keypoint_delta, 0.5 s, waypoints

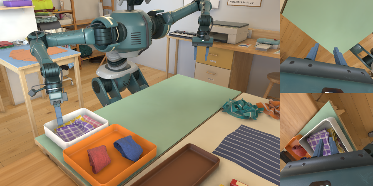R -329 508 819, 15 92 -36, -37 39 84, 20. L 346 397 1318, -1 100 1, -97 -1 24, 49. Base. Camera 565, 0 42 91, 100 1 0

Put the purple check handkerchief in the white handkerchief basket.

R502513504493495490499498491 L500499499500501500500501500 B500500500
